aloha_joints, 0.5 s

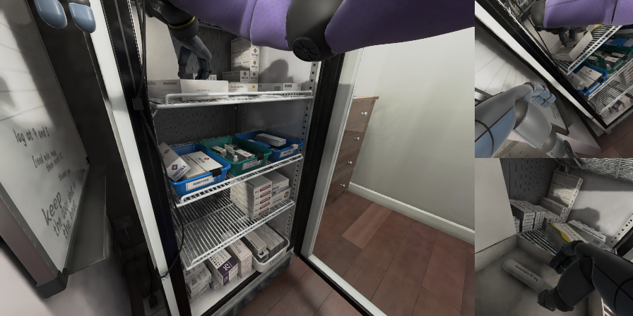R joints 93 13 -53 52 19 -99 99, 746 -262 1041, 35 9 -93, 29 -96 2, 42, tips 17 12 106, 26 69 106, 7 69 106. L joints 107 2 -71 111 67 -116 99, 411 -44 1080, 0 0 -100, -100 0 0, 83, tips 17 11 104, 26 -92 107, 7 -92 107. Torso joints 271. Camera 242 -55 1023, 74 -54 -40, -59 -81 0
[1.874, 0.036, -1.231, 1.945, 1.173, -2.020, 1.729, 1.00, 0.017, 0.011, 0.104, 0.026, -0.092, 0.107, 0.007, -0.092, 0.107, 1.618, 0.233, -0.933, 0.903, 0.335, -1.728, 1.724, 0.51, 0.017, 0.012, 0.106, 0.026, 0.069, 0.106, 0.007, 0.069, 0.106, 0.271]

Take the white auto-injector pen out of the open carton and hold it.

[1.873, 0.036, -1.231, 1.945, 1.173, -2.019, 1.729, 1.00, 0.017, 0.011, 0.104, 0.026, -0.092, 0.107, 0.007, -0.092, 0.107, 1.598, 0.240, -0.941, 0.935, 0.323, -1.737, 1.740, 0.21, 0.018, 0.032, 0.102, 0.026, 0.056, 0.104, 0.007, 0.061, 0.105, 0.271]
